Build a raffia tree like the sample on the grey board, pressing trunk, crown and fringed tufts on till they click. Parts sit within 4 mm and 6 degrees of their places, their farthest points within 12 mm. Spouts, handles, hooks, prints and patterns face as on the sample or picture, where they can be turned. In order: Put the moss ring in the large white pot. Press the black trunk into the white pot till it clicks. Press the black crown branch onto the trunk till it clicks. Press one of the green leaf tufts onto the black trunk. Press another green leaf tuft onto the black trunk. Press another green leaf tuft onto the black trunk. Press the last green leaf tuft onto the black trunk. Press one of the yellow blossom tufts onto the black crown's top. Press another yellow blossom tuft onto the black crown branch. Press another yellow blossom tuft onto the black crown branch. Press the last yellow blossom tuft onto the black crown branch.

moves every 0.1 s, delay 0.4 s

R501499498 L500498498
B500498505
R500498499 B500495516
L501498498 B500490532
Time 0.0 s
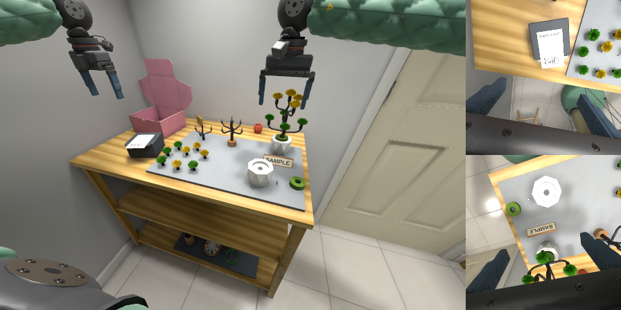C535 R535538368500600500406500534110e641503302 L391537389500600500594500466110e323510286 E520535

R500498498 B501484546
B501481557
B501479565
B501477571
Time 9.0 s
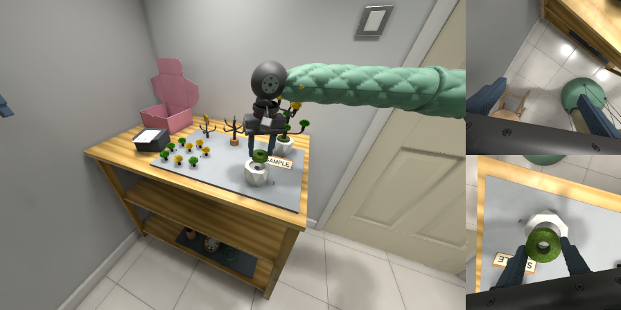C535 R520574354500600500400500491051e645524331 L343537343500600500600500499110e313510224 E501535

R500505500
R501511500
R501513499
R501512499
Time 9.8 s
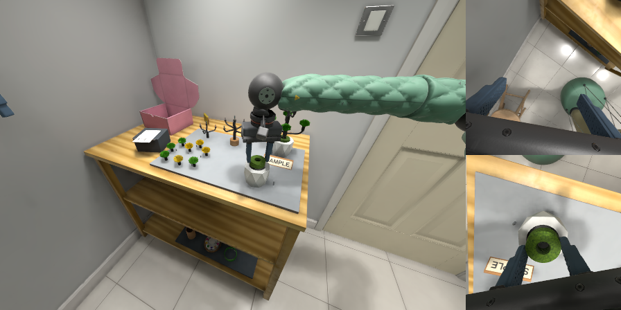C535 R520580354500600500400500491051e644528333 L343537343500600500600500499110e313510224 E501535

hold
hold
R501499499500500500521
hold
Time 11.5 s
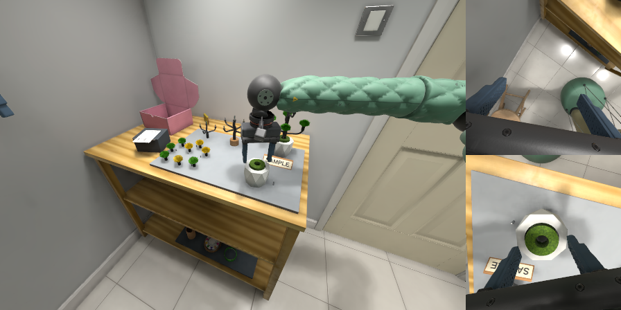C535 R519580357500600501400500495072e643528333 L343537343500600500600500499110e313510224 E501535

R486484547504516499500e471490516
R487486547504516499500e469491516
R487487546504516499500
R486487546505516498500
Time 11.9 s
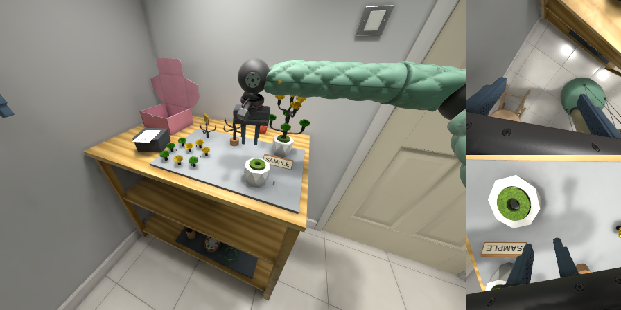C535 R513572374501600505402500519031e636522337 L343537343500600500600500499110e313510224 E501535

R486486546505515498500
R487487545504515498500
R489488541503514498500e464493513
R491490532503511499500e469494511
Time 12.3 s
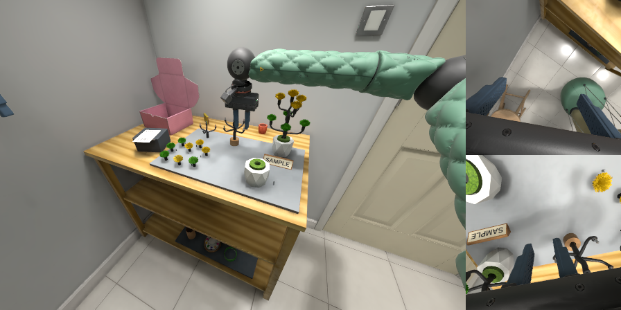C535 R507567395505599509409501542031e624518343 L343537343500600500600500499110e313510224 E501535

R494493521503507499500
R498497510502504500500
R501498502
R502498499500500500500
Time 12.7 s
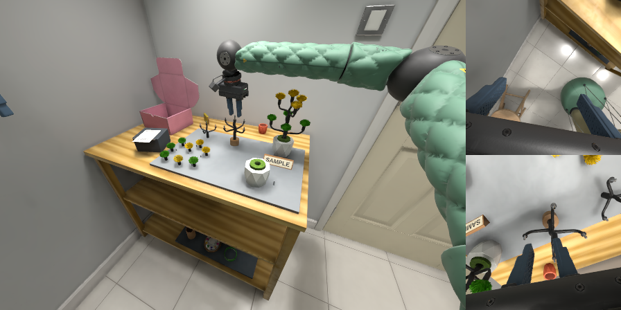C535 R501562413510599512420501560031e609514348 L344537343500600500600500499110e313510223 E501535

hold
R501500499
R502504499
R503509499
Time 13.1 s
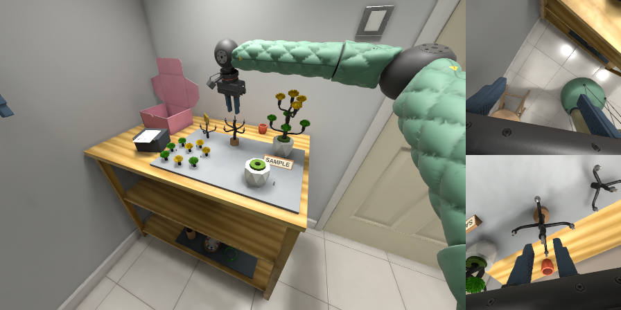C535 R500561418511599513423500564031e605513350 L344537343500600500600500499110e313510223 E501535

R503512500
R503513501
R503511500
R502509500
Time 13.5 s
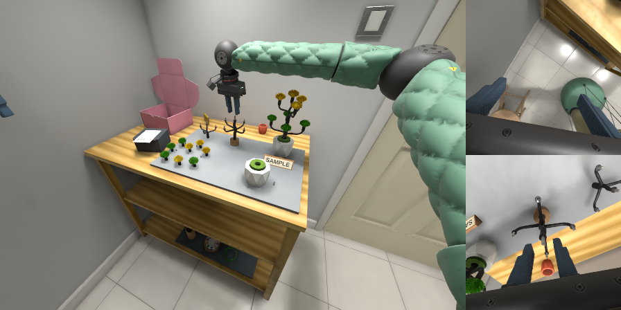C535 R500562418512598513423501564031e605513350 L344537343500600500600500499110e313510223 E501535

hold
R501501499
R501499499501500500469
hold
